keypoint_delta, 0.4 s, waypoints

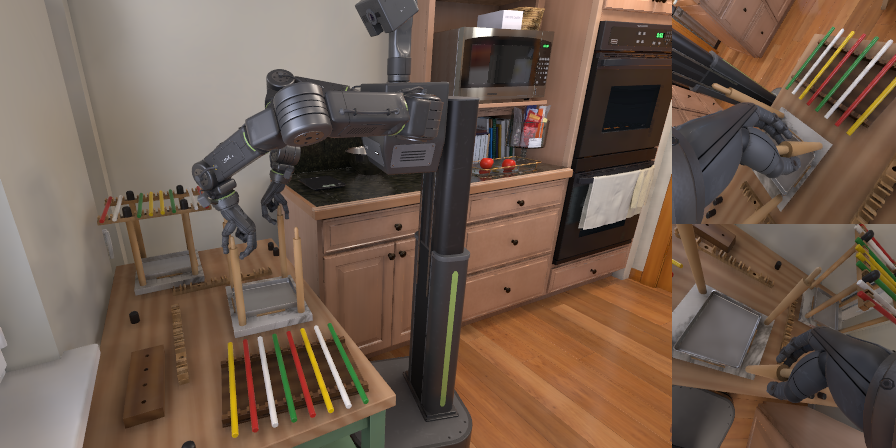R -179 382 1091, 34 94 2, -94 34 -4, 28, tips 13 19 105, 19 59 105, 5 59 105, -9 34 51, -18 34 47. L -256 382 848, -34 94 -4, -94 -34 -9, 26, tips 13 -20 105, 20 -58 105, 5 -58 105, -9 -35 48, -18 -35 43. Base. Camera 614, -1 35 94, 100 2 0

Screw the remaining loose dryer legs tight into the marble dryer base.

R520500465438502600485499535t500500500i501500500m500500500r500500503l500500501 L492500522523500438506500481t500500500i500500500m500499500r500501507l501503505 B500500500
